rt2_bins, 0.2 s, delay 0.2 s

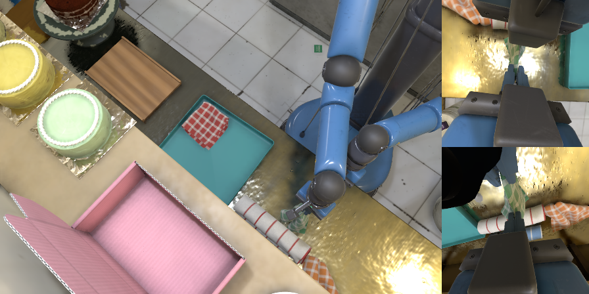R 595 88 967, 10 -1 -99, 5 100 0, 3. L 508 90 972, 54 -2 -84, -6 -100 -1, 9. Base. Camera 864 76 2078, -20 -26 -94, -68 73 -5

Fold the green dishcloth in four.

0 126 128 123 128 128 128 244 127 128 123 128 128 128 241 128 128 128
